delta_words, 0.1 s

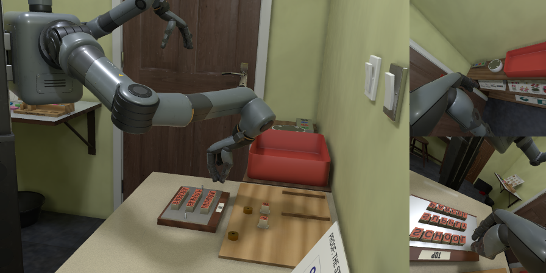R 62 426 1138, 0 100 0, -79 0 61, 2, tips 17 37 124, 24 56 125, 6 55 125, -13 40 63. L -105 92 1685, 0 100 0, -84 0 -55, 96, tips 17 13 122, 29 -106 123, 6 -107 125, -18 -107 121. Camera 506, 1 26 97, 100 -5 0

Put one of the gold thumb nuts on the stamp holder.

R right 40 down 5 near 34 cw 4 open 34t500483500i502518500m500517499r500500504 L right 0
